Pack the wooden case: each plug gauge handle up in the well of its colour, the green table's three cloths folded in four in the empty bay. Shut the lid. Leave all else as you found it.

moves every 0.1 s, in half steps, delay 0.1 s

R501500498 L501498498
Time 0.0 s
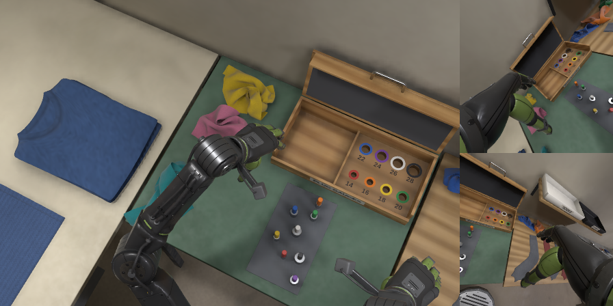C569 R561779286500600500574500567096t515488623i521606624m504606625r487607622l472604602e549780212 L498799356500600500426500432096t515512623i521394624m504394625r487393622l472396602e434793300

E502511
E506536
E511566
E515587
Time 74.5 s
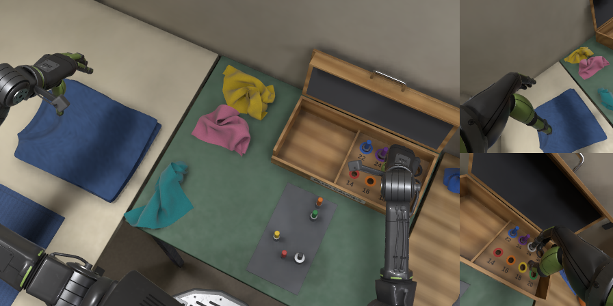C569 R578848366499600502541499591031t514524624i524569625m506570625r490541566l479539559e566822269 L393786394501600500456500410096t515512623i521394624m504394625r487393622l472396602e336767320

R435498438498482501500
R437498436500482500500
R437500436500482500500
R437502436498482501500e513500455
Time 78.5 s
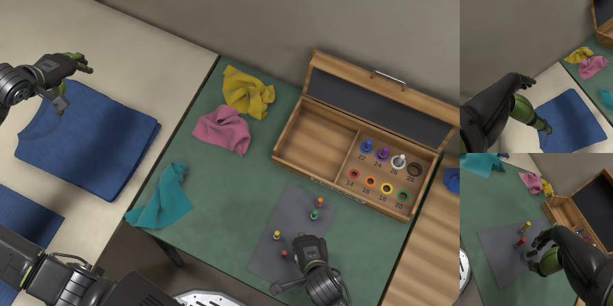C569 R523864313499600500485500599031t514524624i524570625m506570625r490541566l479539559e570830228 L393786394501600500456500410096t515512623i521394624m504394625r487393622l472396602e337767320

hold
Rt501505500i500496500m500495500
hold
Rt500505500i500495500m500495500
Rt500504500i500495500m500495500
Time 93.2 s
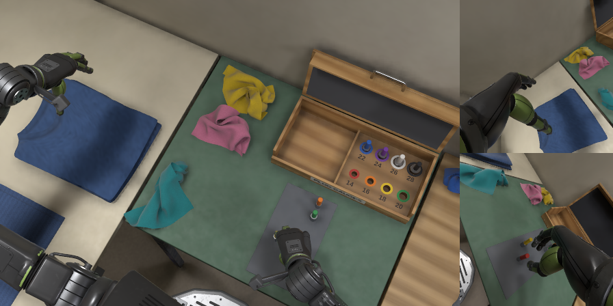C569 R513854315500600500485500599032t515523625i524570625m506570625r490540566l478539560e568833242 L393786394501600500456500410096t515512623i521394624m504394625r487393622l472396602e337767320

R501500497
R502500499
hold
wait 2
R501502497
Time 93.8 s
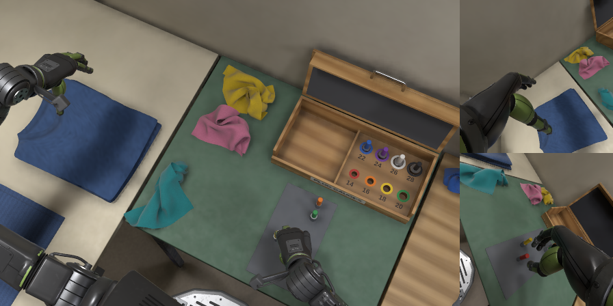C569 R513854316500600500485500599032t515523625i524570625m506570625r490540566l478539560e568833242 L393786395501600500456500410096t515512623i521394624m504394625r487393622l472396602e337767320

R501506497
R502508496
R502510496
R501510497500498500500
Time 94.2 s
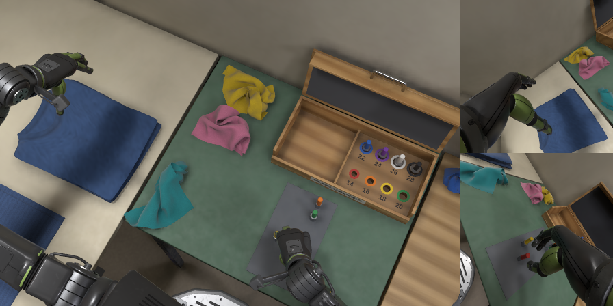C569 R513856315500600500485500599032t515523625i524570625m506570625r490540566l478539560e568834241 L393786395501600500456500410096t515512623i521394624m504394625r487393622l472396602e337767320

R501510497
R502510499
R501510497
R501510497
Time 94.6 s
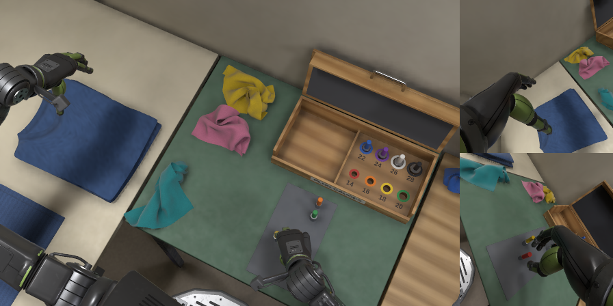C569 R513858316500600500485500599032t515523625i524570625m506570625r490540566l478539560e568834240 L393786394501600500456500410096t515512623i521394624m504394625r487393622l472396602e337767320

R501510497
R501510497
R501510497
R502508499
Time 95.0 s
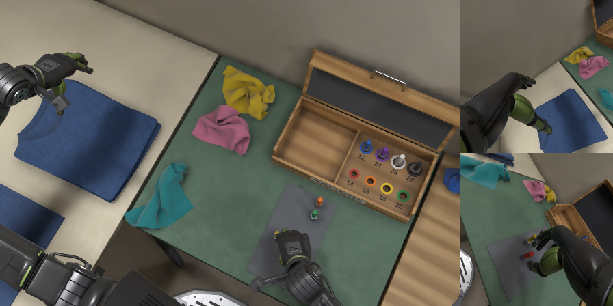C569 R513861315500600500485500599032t515523625i524570625m506570625r490540566l478539560e568835238 L393786394501600500456500410096t515512623i521394624m504394625r487393622l472396602e337767320

R502508499
R501510497
R501510497
R501510497
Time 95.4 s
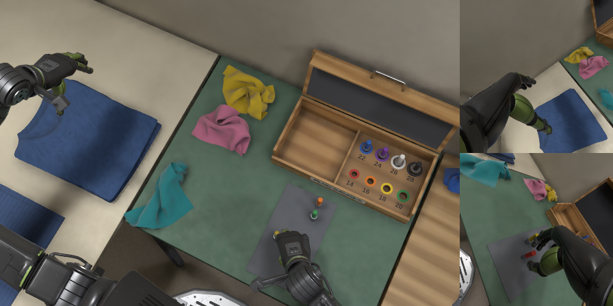C569 R513863315500600500485500599032t515523625i524570625m506570625r490540566l478539560e567836237 L393786394501600500456500410096t515512623i521394624m504394625r487393622l472396602e337767320

R501506497
hold
hold
Rt500507500i500496500m500495500
hold
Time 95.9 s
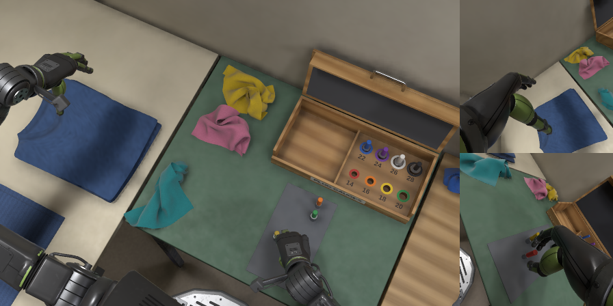C569 R513864315500600500485500599032t515523625i524570625m506570625r490540566l478539560e567837237 L393786394501600500456500410096t515512623i521394624m504394625r487393622l472396602e337767320

Rt500507500i500496500m500495500
Rt500506500i500495500m500495500
Rt500505500m500495500
Rt500506500i500495500m500495500
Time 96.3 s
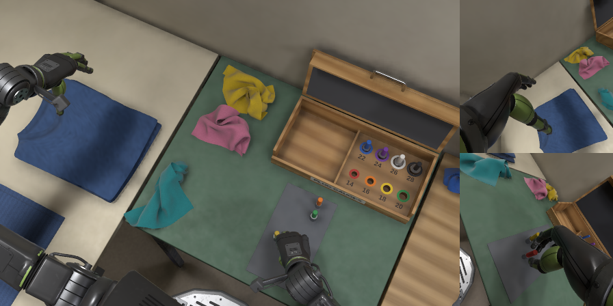C569 R513864315500600500485500599017t515532625i524564625m506563625r490540566l478539560e567837237 L393786394501600500456500410096t515512623i521394624m504394625r487393622l472396602e337767320

Ri500495500m500495500
Ri500495500m500495500
Ri500495500m500497500
Rt501507497i499498499m500498498l501500499
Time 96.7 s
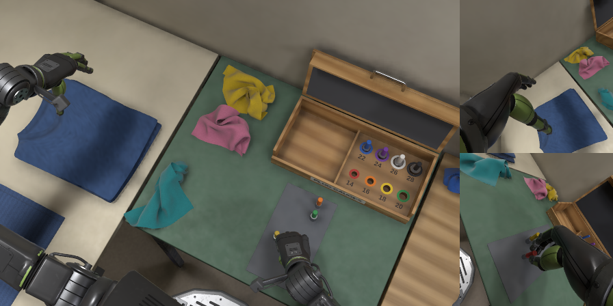C569 R513864315500600500485500599007t515536625i524559626m506557626r490540566l478539560e567837237 L393786394501600500456500410096t515512623i521394624m504394625r487393622l472396602e337767320

Rt501514495i498497498m500496497r500500497l501500497
hold
Ri499495498r500500497
Rt501515494i499491497m499493497r500500497l501500497
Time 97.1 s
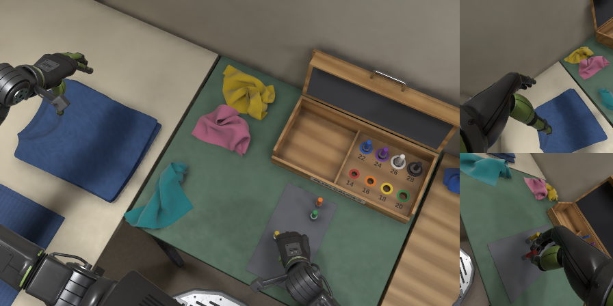C569 R513864315500600500485500599005t515539624i523560625m507557625r490540563l479539557e567837237 L393786394501600500456500410096t515512623i521394624m504394625r487393622l472396602e337767320

Rt501517494m499492497
Ri498491497r500500497
Rt502515494r500500497l500500498
Rt501513495m500495498l500500498
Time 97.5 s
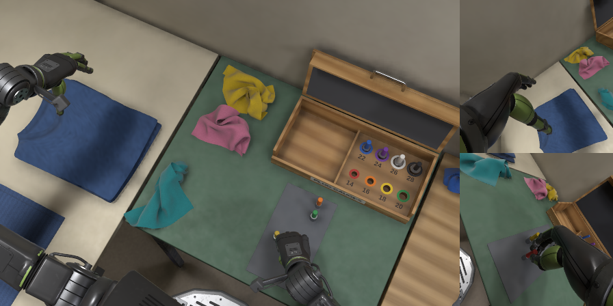C569 R513864315500600500485500599003t515540624i524560625m506556625r490540560l479539555e567837237 L393786394501600500456500410096t515512623i521394624m504394625r487393622l472396602e337767320

Rt501512496r500501497
Rt501511496i498491497m500496498l500501498
Rt501510496i498492497
Rm500497498r499501499
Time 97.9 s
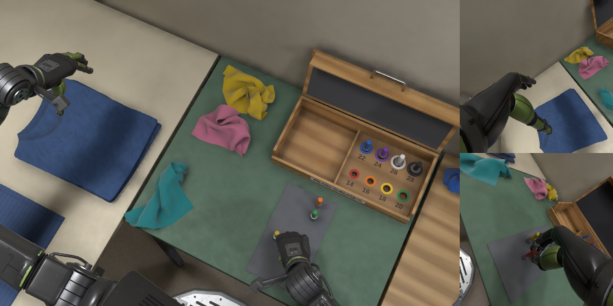C569 R513864315500600500485500599003t515540624i524560625m506556625r490541557l479540552e567837237 L393786394501600500456500410096t515512623i521394624m504394625r487393622l472396602e337767320

Rt500509497l500501499
R502496499t500511496r500502499
R502484499t501513495i499491497m500496498l500501500
R502470499t501514495l500501500
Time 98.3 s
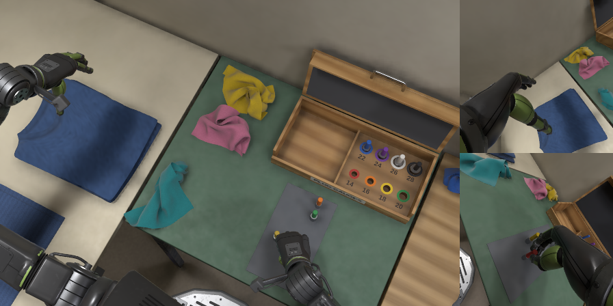C569 R513864316500600500485500599003t515539624i523560625m506556624r490542556l478541551e567836237 L393786394501600500456500410096t515512623i521394624m504394625r487393622l472396602e337767320

R502454499
R503440501i498491497m500495498
R504430502498502501500
R508428509498504501500
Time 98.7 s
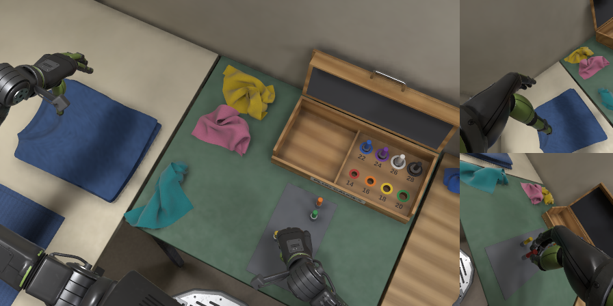C569 R513853316500600500485500599003t515540624i524560625m506556624r490543556l478542551e568834241 L393786394501600500456500410096t515512623i521394624m504394625r487393622l472396602e337767320

R524442525500510500500
R538462542500514500500t500512496m500496498r499501500
R551482553501518502500
R553496556501520502500
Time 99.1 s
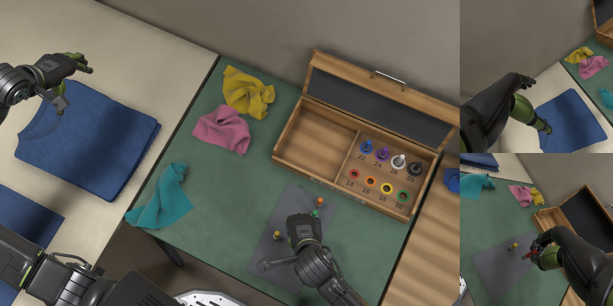C569 R519843323500600500493500600003t515540624i524560625m506556624r490543556l478542551e569829250 L393786395501600500456500410096t515512623i521394624m504394625r487393622l472396602e337767320

R553500556500520500500t501511496i498492497
R554500558502520499500t501510496
R554498558502520499500m500497498
R553498556502522499500m500497499
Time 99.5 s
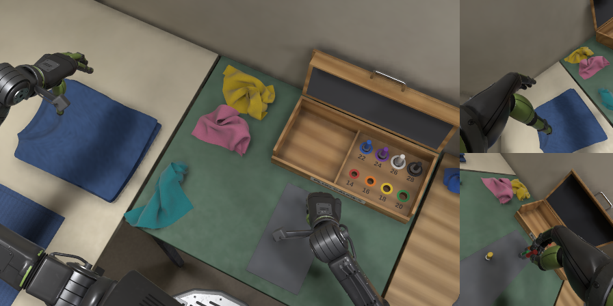C569 R531843336499600500508500600003t515540624i524559625m506556624r490543556l478542551e569828254 L393786395501600500456500410096t515512623i521394624m504394625r487393622l472396602e337767320

R553498556502522499500t501511496
R553500556500520500500t501513495i498491497m500496498
R553500556500520500500m500495498
R554500558502522499500
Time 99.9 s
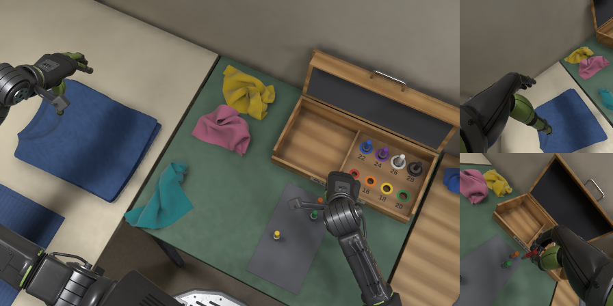C569 R543843349499600499524501597003t515540624i524559625m506556624r490543556l478542551e567827262 L393786395501600500456500410096t515512623i521394624m504394625r487393622l472396602e337767320

R553502556502520499500
R550508555502518499500t501512496e489488534
R546522553502516499500
R540534548502514499500
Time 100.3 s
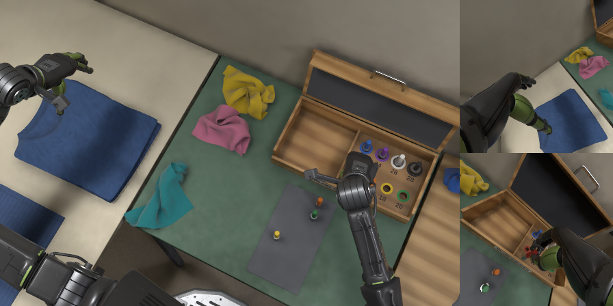C569 R554845362499600499538501593003t515540624i524559625m506556625r490543556l478542551e564825270 L393786395501600500456500410096t515512623i521394624m504394625r487393622l472396602e337767320

R534538540502510499500
R527538532503506498500t501511496m500496498
R517530522502504499500
R512518511i498492497m500497498
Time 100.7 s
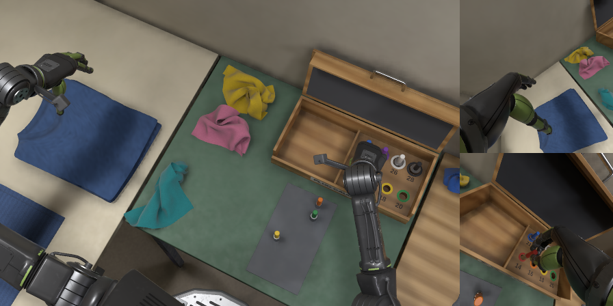C569 R561854371499600499544501590003t515540624i524559625m506556625r490543556l478542551e560826275 L393786395501600500456500410096t515512623i521394624m504394625r487393622l472396602e337767320

R506506505503502501500
hold
R501498497502500499500
Rt501512496i498490497m500496499
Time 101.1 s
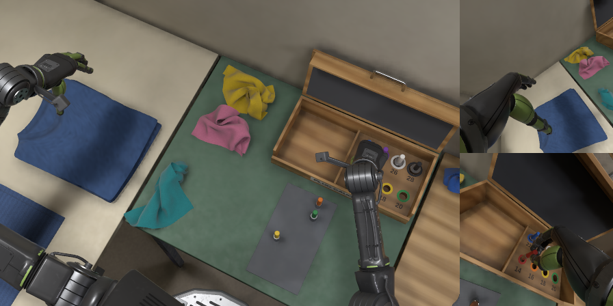C569 R562856372499600500545501589003t515540624i524559625m506556624r490543556l478542551e559827276 L393786395501600500456500410096t515512623i521394624m504394625r487393622l472396602e337767320

hold
hold
R502500496i499491497m500496498
R503502493503500501500t501510496i499492497m500497498
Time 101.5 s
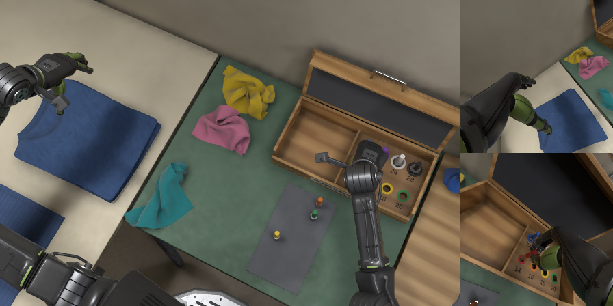C569 R562856372500600500545500589003t515539624i524559625m506556625r490543556l478542551e559827276 L393786395501600500456500410096t515512623i521394624m504394625r487393622l472396602e337767320

R503502493t501509497i499493497
R504504495503500501500t501508497m500498499
R502506496503500501500t501509497i498493497
R502508496t501511497i498492497m500497499
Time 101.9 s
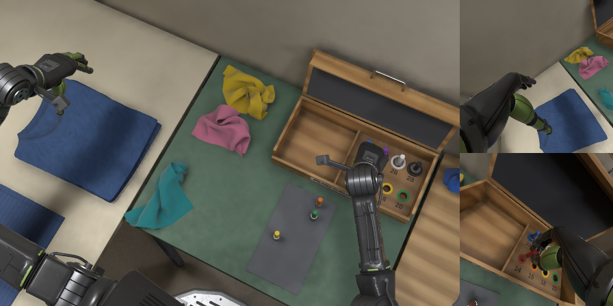C569 R562857372499600502545499589003t514539624i524559625m506556624r490543556l478542551e560828275 L393786395501600500456500410096t515512623i521394624m504394625r487393622l472396602e337767320

R501506497t501512496i498491497m500496498
R501506497
R501508497t502511496
R501498497m500497499
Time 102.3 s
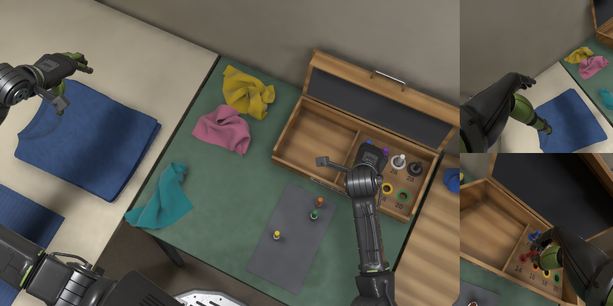C569 R562858372499600503545498589003t514540624i524559625m506556624r490543556l478542551e560828274 L393786394501600500456500410096t515512623i521394624m504394625r487393622l472396602e337767320

hold
hold
hold
hold
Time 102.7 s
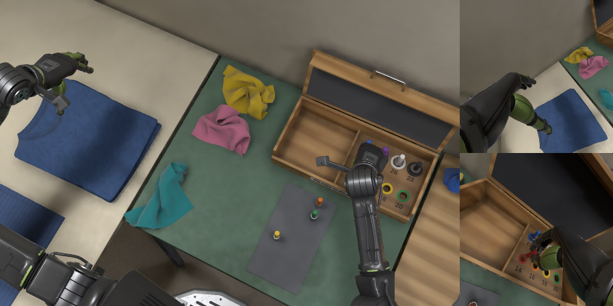C569 R562858372499600502545498589003t515540624i524559625m506556625r490543556l478542551e560828274 L393786395501600500456500410096t515512623i521394624m504394625r487393622l472396602e337767320

hold
Rt501510497
R502498496t501509497i498492497
hold
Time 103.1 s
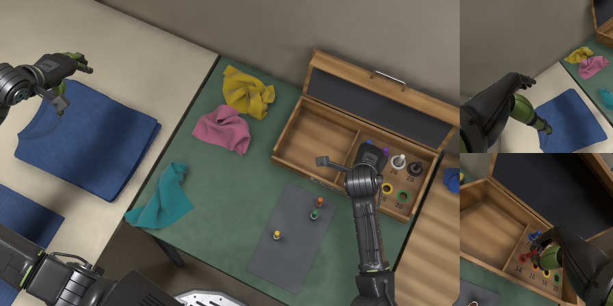C569 R562858372499600502545498589003t514539624i524559625m506556625r490543556l478542551e560828274 L393786395501600500456500410096t515512623i521394624m504394625r487393622l472396602e337767320

R499496496t502509497m500498499
R499496496
R499498496
R501502494
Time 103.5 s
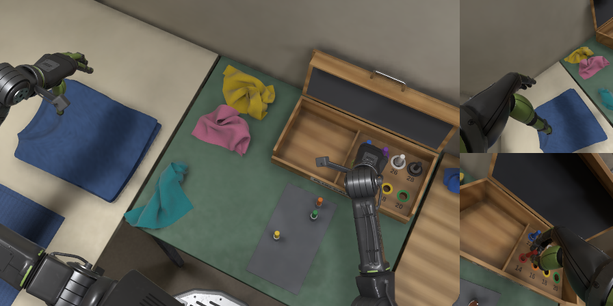C569 R562858371499600502545498589003t515539624i524559625m506556625r490543556l478542551e560828274 L393786395501600500456500410096t515512623i521394624m504394625r487393622l472396602e337767320

R501504494t501507498i498493498m500499500
R501504497t501505498i498495498
R499504498
R499504498
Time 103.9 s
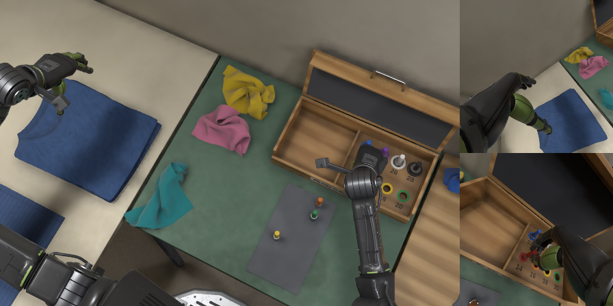C569 R562859371499600502545498589004t514539624i524559625m506556625r490543556l478542551e560829274 L393786395501600500456500410096t515512623i521394624m504394625r487393622l472396602e337767320

R501504497t501507498i499494498
R501504497t502509497i499493498
R501504497m500498499
R501504497
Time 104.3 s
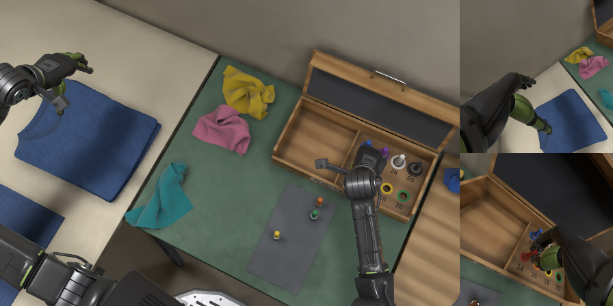C569 R562861371499600502545498589004t515539624i524559625m506556625r490543556l478542551e559830273 L393786395501600500456500410096t515512623i521394624m504394625r487393622l472396602e337767320

R501504497t501508498
R501504497
R501504497
R501504497
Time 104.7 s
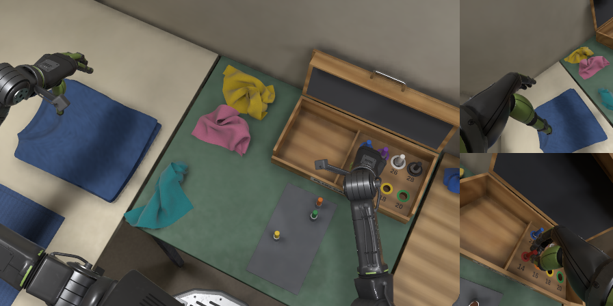C569 R562862371499600502545498589004t515539624i524559625m506556625r490543556l478542551e559830273 L393786395501600500456500410096t515512623i521394624m504394625r487393622l472396602e337767320

Rt501507498m501499500
R501500497t501506498i499494498
hold
Rt501505498i499495498m500500499
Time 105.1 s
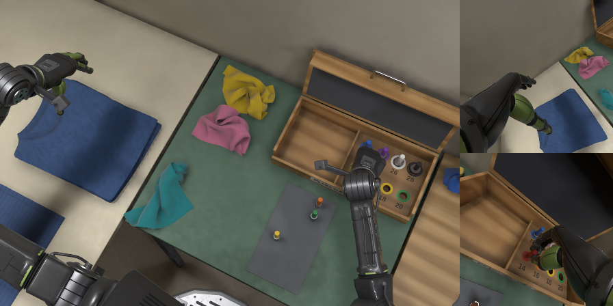C569 R562863371499600502545498589004t515539624i524559625m506556625r490543556l478542551e559831273 L393786395501600500456500410096t515512623i521394624m504394625r487393622l472396602e337767320

Rr500499500
Rl501500501
Rm500499500l500500501
Rt500502499i499498499r500501500
Rt500499500i500501500m500501500l500500499
Rt500497500i500503500m500503500l500500499
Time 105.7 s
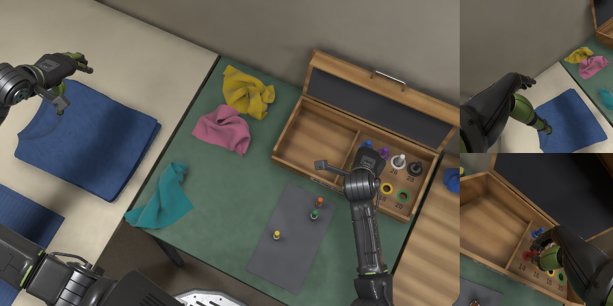C569 R562863371499600502545498589005t515538624i524559625m506556625r490543556l478542552e559831273 L393786395501600500456500410096t515512623i521394624m504394625r487393622l472396602e337767320

Rt500495500i500505500m500506500
Rt500489500i500509500m500510500r500499502l501498502
Rt500491500i500506500r500498506l501499503
Ri499502500m500505500r500499504l501498506
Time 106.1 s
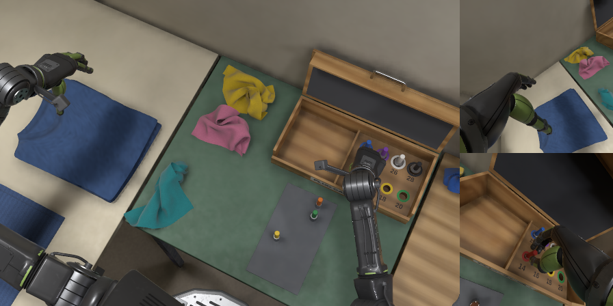C569 R562863371499600502545498589016t515533624i524565625m506562625r490543557l478541551e559831273 L393786395501600500456500410096t515512623i521394624m504394625r487393622l472396602e337767320

Rr500497504l500500504
Rm500500501r500499504l500500502
Rr500498503l500500502
Rr500500502
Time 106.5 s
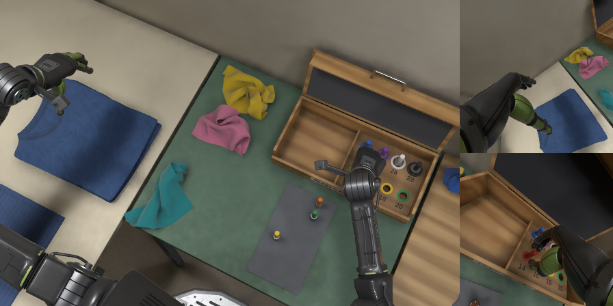C569 R562863371499600502545498589025t515527624i524567625m506567625r490540563l478540556e559831273 L393786395501600500456500410096t515512623i521394624m504394625r487393622l472396602e337767320

Rr500500502
Rl501500501
Rl501500501
hold
Rl500499501
Rt500497501i500503501m500503500
R502484496
R498464494
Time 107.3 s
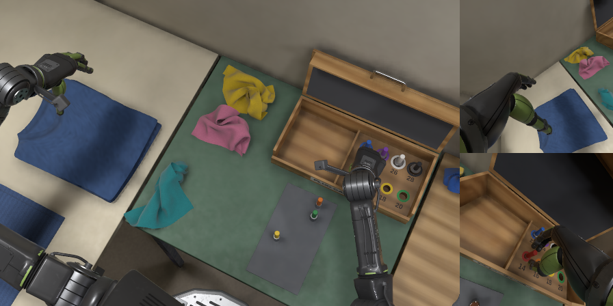C569 R562863371499600502545498589026t514526624i523567625m506568626r490540566l478539559e559831273 L393786395501600500456500410096t515512623i521394624m504394625r487393622l472396602e337767320

R486450483500492500500i500501500
R470448470499480498500
R460460462497472499500
R455476458497466499500
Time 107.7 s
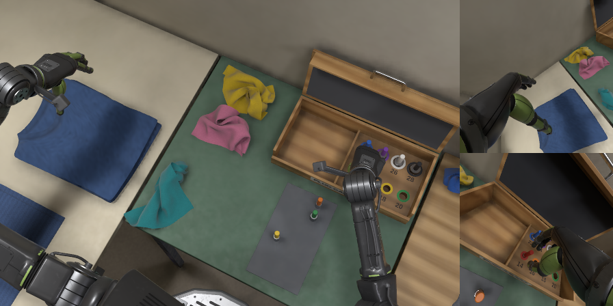C569 R558854368500600502538498592031t514524625i524570626m506570626r490540566l478539559e561828272 L393786395501600500456500410096t515512623i521394624m504394625r487393622l472396602e337767320

R455490458497464499500
R456496460497466499500
R460502462498466501500
R464508464498464501500
